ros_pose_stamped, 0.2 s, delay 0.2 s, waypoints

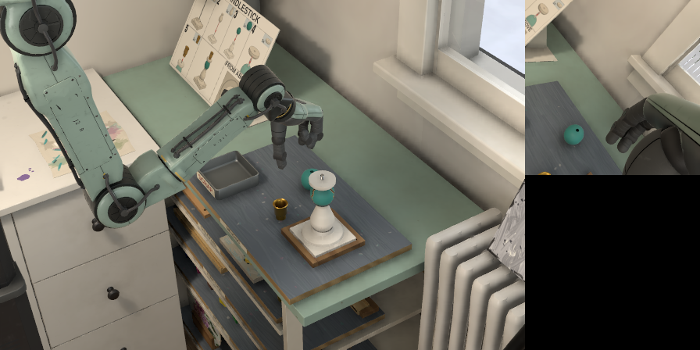R 571 48 237, 0 0 -100, 92 40 0, 70, tips 19 11 149, 31 101 150, 8 101 150, -13 48 79. Camera -182 -1265 1356, 36 70 -62, 87 -49 -5
pose: {position: {x: 0.5712, y: 0.0481, z: 0.2372}, orientation: {x: 0.548, y: 0.837, z: 0.001, w: 0.000}}
gripper: {position: 0.0704}
thumb: {thumb_x: 0.0195, thumb_y: 0.0114, thumb_z: 0.1492}
index: {index_x: 0.0308, index_y: 0.1008, index_z: 0.1503}
middle: {middle_x: 0.0082, middle_y: 0.1009, middle_z: 0.1500}
ring: {ring_x: -0.0134, ring_y: 0.0485, ring_z: 0.0794}

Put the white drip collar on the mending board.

pose: {position: {x: 0.5963, y: -0.0195, z: 0.2392}, orientation: {x: 0.597, y: 0.802, z: 0.000, w: 0.001}}
gripper: {position: 0.0706}
thumb: {thumb_x: 0.0195, thumb_y: 0.0112, thumb_z: 0.1492}
index: {index_x: 0.0307, index_y: 0.1010, index_z: 0.1503}
middle: {middle_x: 0.0082, middle_y: 0.1011, middle_z: 0.1501}
ring: {ring_x: -0.0134, ring_y: 0.0485, ring_z: 0.0795}
